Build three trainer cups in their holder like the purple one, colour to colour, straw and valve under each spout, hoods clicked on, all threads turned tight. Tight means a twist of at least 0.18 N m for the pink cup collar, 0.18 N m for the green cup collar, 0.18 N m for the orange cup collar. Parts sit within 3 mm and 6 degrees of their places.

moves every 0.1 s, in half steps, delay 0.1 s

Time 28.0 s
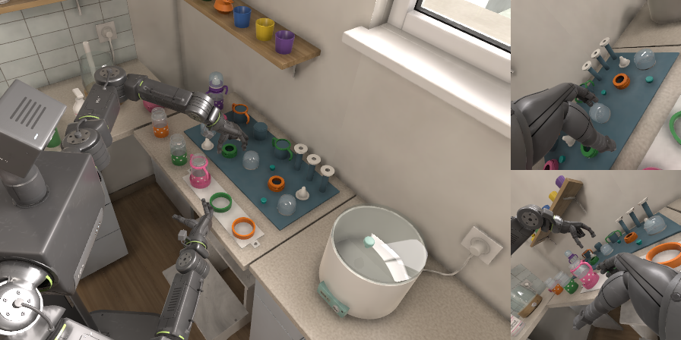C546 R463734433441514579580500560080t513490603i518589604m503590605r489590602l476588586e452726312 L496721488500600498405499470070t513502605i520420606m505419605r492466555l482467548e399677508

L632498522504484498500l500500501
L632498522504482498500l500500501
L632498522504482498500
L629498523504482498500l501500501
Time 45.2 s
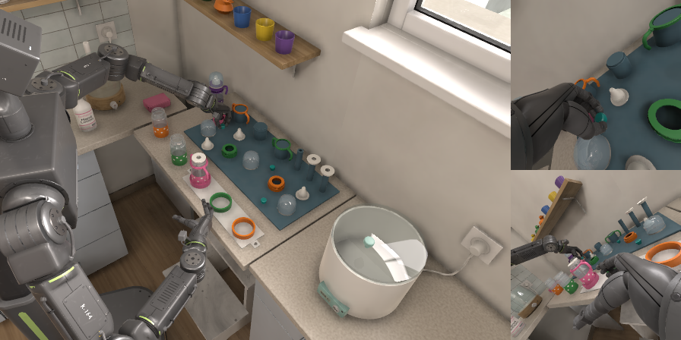C546 R463734433441514579580500560080t513490603i518589604m503590605r489590602l476588586e434717321 L482738538500600501430501428014t513474604i520448605m505448605r492466551l483467546e395670530

L460446368499522502500
L458446367499522502500
L458448367499522502500t500492498r500499498l500499498
L459446370499522502500
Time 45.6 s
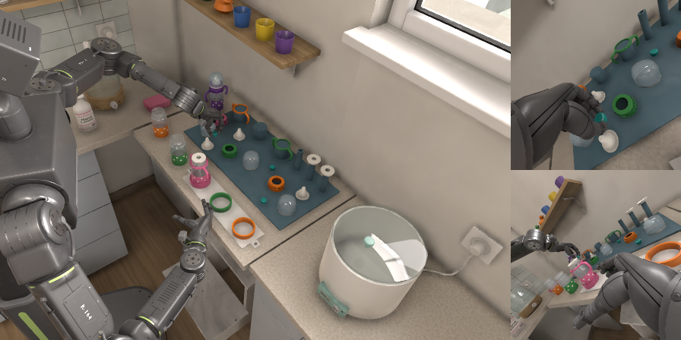C546 R464734433441514579580500560080t513490603i518589604m503590605r489590602l476588586e434717321 L476729516501600501422501438014t513474604i520448605m505448605r492466549l482467545e390666532

L459448370499522502500
L461452374499522502500e528484494
L463460382499520502500e536478493
L470480401499518502500r500499499l500499500e544472488
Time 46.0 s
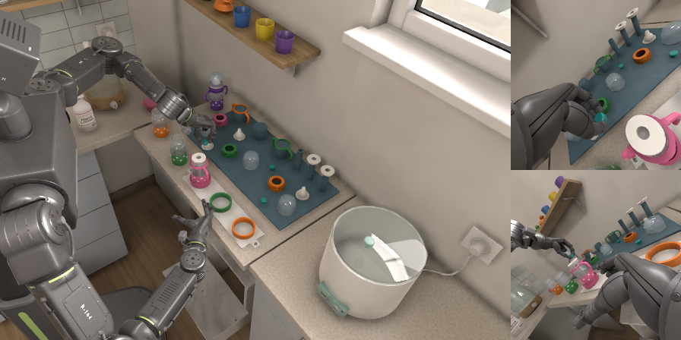C546 R464734433441514579580500560080t513490603i518589604m503590605r489590602l476588586e434717321 L470720494501600501414501448014t513474604i520448605m505448605r492465548l482466543e392665532

L476500424499514502500e538480489
L485508454e527488492
L491506477e516494494
L496500492
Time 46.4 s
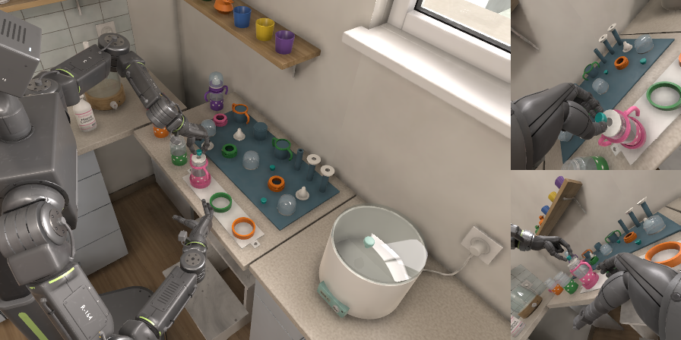C546 R464734433441514579580500560080t513490603i518589604m503590605r489590602l476588586e434717321 L466720482500600501411500455014t513474604i520448605m505448605r492464547l482465543e398662530

hold
hold
L498506499
L497512498e503500499
L497518498e506496499
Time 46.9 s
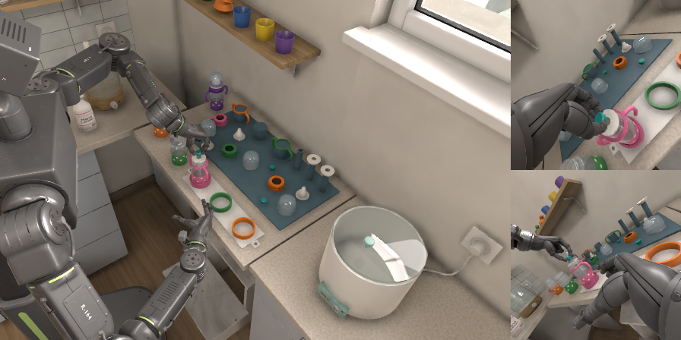C546 R463734433441514579580500560080t513490603i518589604m503590605r489590602l476588586e434717321 L466720482500600500411500455014t513474604i520448605m505448605r492464547l482465543e399661530

L497518498e509492497
L498514499
hold
hold
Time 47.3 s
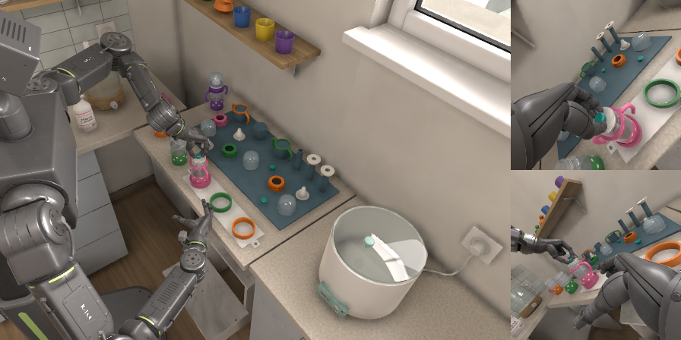C546 R464734433441514579580500560080t513490603i518589604m503590605r489590602l476588586e434717321 L466723482500600500411500455014t513474604i520448605m505448605r492464547l482465543e400660530

Lt499493498
hold
Lt499494499i500502500m500503499
L498498499500502500500t500498500i500501500m500501500
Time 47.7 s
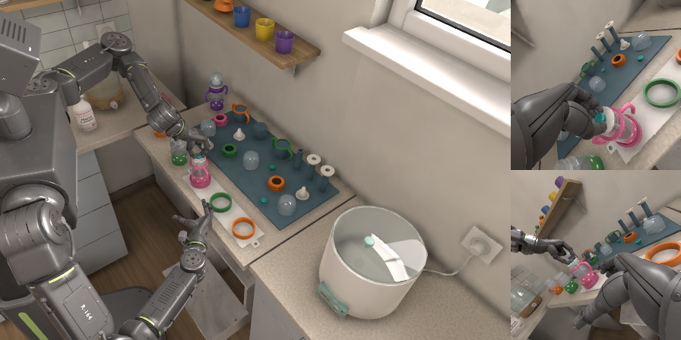C546 R464734433441514579580500560080t513490603i518589604m503590605r489590602l476588586e434717321 L466723482500600500411500455014t513474604i520448605m505448605r492464547l482465543e400660530

Lt501500500i500499500m500499500
Lt501501500i500498500
Lt501502500i500497500m500498500
Lt500502500i500497500m500497500
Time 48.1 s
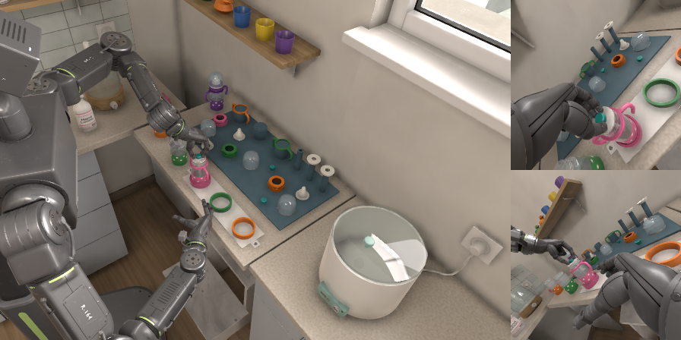C546 R464734433441514579580500560080t513490603i518589604m503590605r489590602l476588586e434717321 L466723482500600500410500456017t513476604i520447605m505447606r492464547l482465543e400660530

L498496499500502500500t500506500i500494500m500493500r500501501l500500501
L499480504500504500500t500511500i500489500m500488500r500502503l500501503
L499466512500508500500t500510500i500490500m500489500r500501505
L501472532500510500500i500493500r500501504l501501505
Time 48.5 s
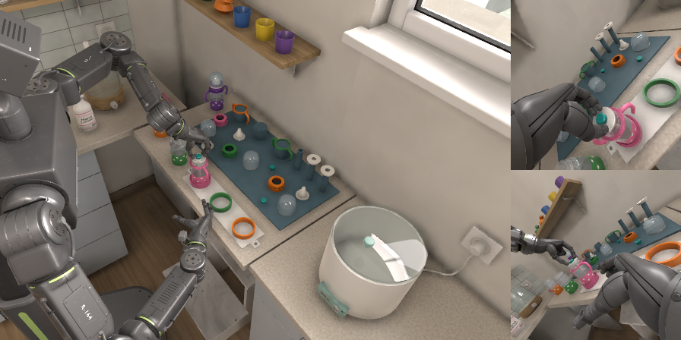C546 R464734433441514579580500560080t513490603i518589604m503590605r489590602l476588586e434717321 L466723482500600500410500456029t513481605i520440605m505440606r492465548l482465544e399660530

L502492554500512500500
L504518582500516500500t500502500r500500502l501501503
L505538604500520500500r500500502l500500501
L507550620500524500500l500500501
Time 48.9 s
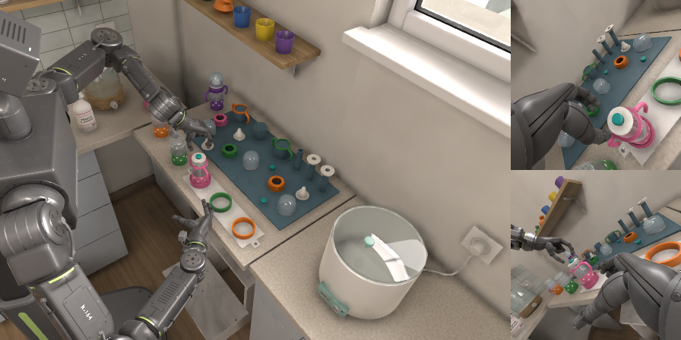C546 R464734433441514579580500560080t513490603i518589604m503590605r489590602l476588586e434717321 L467720490499600500407499463042t513488604i520433605m505433606r492466552l482467549e391659533

L507554627499524497500r500500502l500500501e440502511
L507556627499526497500
L508556623499524497500
L507556603501522498500
